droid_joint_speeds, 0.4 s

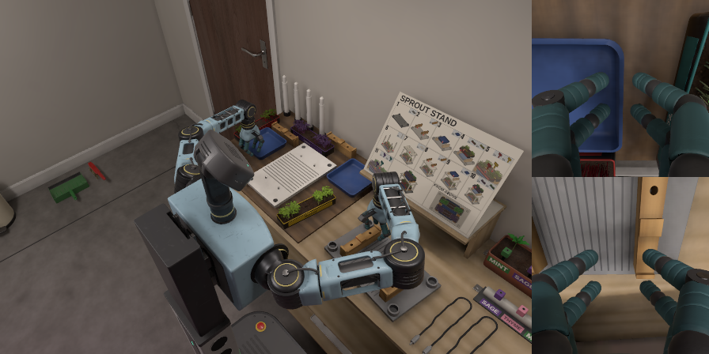R joints 97 39 -102 93 96 -82 -32, 507 -157 135, 0 1 -100, 9 100 1, 41, tips 19 -29 131, 19 29 131, -19 29 131, -19 -29 131. L joints 65 65 -70 56 84 -82 -11, 497 550 51, 0 -1 -100, -100 2 0, 22, tips 19 19 131, 19 -19 131, -19 -19 131, -19 19 131. Torso joints 641. Base. Camera -227 -670 1254, 38 60 -70, 78 -61 -10

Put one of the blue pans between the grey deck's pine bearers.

[0.00, 0.00, 0.00, 0.00, 0.00, 0.00, 0.00, 0.63, 0.000, 0.000, 0.000, 0.000, 0.000, 0.000, 0.000, 0.000, 0.000, 0.000, 0.000, 0.000, -0.06, -0.05, 0.00, -0.07, 0.00, 0.07, -0.03, 0.80, 0.000, 0.000, 0.000, 0.000, 0.000, 0.000, 0.000, 0.000, 0.000, 0.000, 0.000, 0.000, 0.000, 0.000, 0.000, 0.000]
